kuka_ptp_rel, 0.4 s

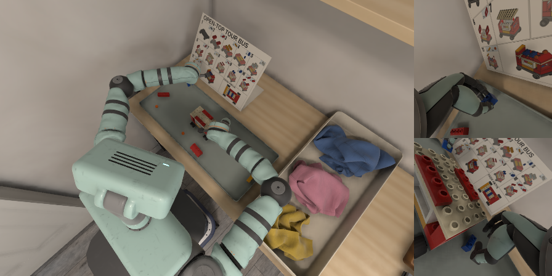R joints 101 23 -83 91 75 -82 103, 534 111 52, 0 0 -100, 94 34 0, 14, tips 14 21 90, 14 59 92, 5 37 62. L joints 74 72 -60 88 89 -115 142, 603 427 67, 0 0 -100, -34 -94 0, 11, tips 13 -28 104, 20 -52 105, 5 -51 105. Torso joints 154. Base. Camera 227 -146 897, 24 31 -92, 72 -69 -4

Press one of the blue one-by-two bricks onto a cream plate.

R: GRIP(14.7)
L: PTP_REL {A1 -2.80, A2 5.51, A3 3.99, A4 8.78, A5 -3.90, A6 9.44, A7 -16.33}
L: GRIP(0.0)
